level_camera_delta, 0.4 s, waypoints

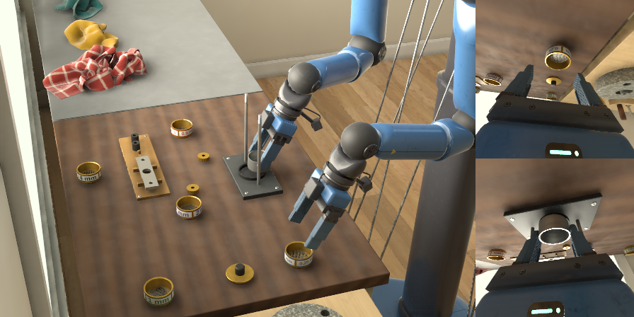R 56 971 1483, -45 88 -13, 29 0 -96, 57. L 140 949 1173, -45 88 -14, 29 0 -96, 80. Base. Camera 1028, 0 55 83, 100 0 0

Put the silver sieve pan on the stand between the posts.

R491501497500500500490 L500500500500500500500 B500500500
